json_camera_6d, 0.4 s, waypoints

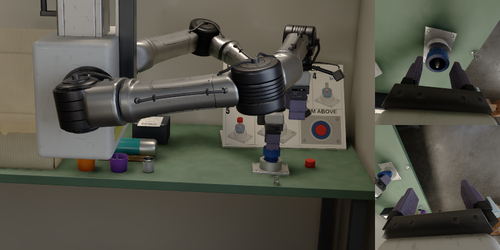R 268 -39 1564, -2 96 28, -5 28 -96, 94. L 256 52 1898, -2 96 28, -5 28 -96, 60. Camera 675, 2 -96 -28
{"right": {"position": [0.268, -0.039, 1.564], "rotation": [0.998, 0.036, -0.046, -0.055, 0.283, -0.958], "gripper": 0.094}, "left": {"position": [0.256, 0.052, 1.898], "rotation": [0.998, 0.035, -0.046, -0.054, 0.282, -0.958], "gripper": 0.060}}

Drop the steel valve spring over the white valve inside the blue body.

{"right": {"position": [0.268, -0.039, 1.564], "rotation": [0.998, 0.036, -0.046, -0.055, 0.283, -0.958], "gripper": 0.094}, "left": {"position": [0.257, 0.054, 1.847], "rotation": [0.998, 0.035, -0.046, -0.054, 0.281, -0.958], "gripper": 0.034}}
